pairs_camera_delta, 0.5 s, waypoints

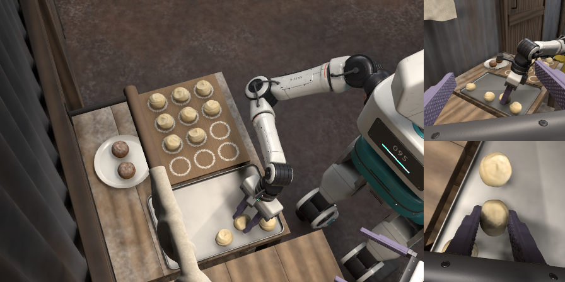R 93 246 1690, -34 60 72, -58 -74 34, 42. L 341 281 1355, -84 -43 33, 53 -78 34, 128. Base. Camera 1639, 3 -45 -89

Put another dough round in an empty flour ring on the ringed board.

R: position x=-2 y=-42 z=-44 rotation rx=+0.0 ry=+0.1 rz=+0.0 grip=-1
